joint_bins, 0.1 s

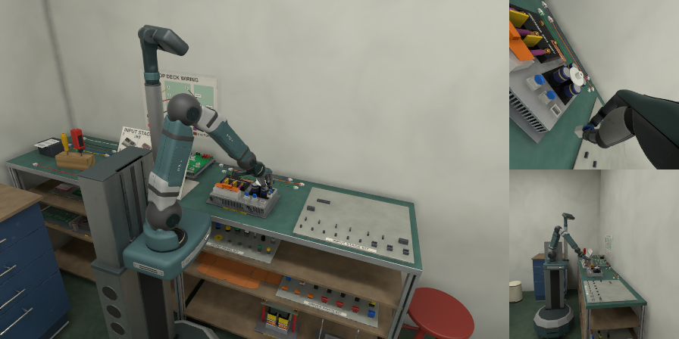R joints -63 10 129 -5 -28, 288 446 146, 35 6 -94, 9 99 9, 0, tips 16 38 125, 17 54 126, 7 45 63. Torso joints 608. Base. Camera 602 -735 867, -28 85 -45, 94 33 4

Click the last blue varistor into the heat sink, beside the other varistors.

128 128 128 128 128 0 128 128 128 128 128 128 128 128 128 128 117 128 128
